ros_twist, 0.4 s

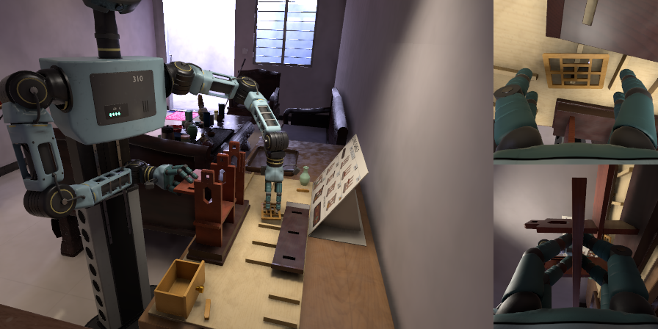R 246 126 177, 92 40 -2, 0 -4 -100, 3, tips 19 -8 130, 19 11 131, -19 10 131, -19 -9 131. L 423 358 84, 0 0 -100, 60 -80 0, 112, tips 18 66 131, 19 -66 131, -19 -66 131, -19 66 131. Base. Camera 945 -483 628, -56 73 -39, 78 62 3

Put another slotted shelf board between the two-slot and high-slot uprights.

right_twist: {linear: {x: 0.001, y: 0.080, z: -0.001}, angular: {x: 0.02, y: -0.02, z: -0.01}}
right_gripper: {position: 0.000}
right_thumb: {thumb_x: 0.000, thumb_y: 0.000, thumb_z: 0.000}
right_index: {index_x: 0.000, index_y: 0.000, index_z: 0.000}
right_middle: {middle_x: 0.000, middle_y: 0.000, middle_z: 0.000}
right_ring: {ring_x: 0.000, ring_y: 0.000, ring_z: 0.000}
left_twist: {linear: {x: -0.001, y: 0.000, z: 0.000}, angular: {x: 0.00, y: 0.00, z: 0.00}}
left_gripper: {position: 0.112}
left_thumb: {thumb_x: 0.000, thumb_y: 0.000, thumb_z: 0.000}
left_index: {index_x: 0.000, index_y: 0.000, index_z: 0.000}
left_middle: {middle_x: 0.000, middle_y: 0.000, middle_z: 0.000}
left_ring: {ring_x: 0.000, ring_y: 0.000, ring_z: 0.000}
cmd_vel: {linear: {x: 0.000, y: 0.000}, angular: {z: 0.000}}
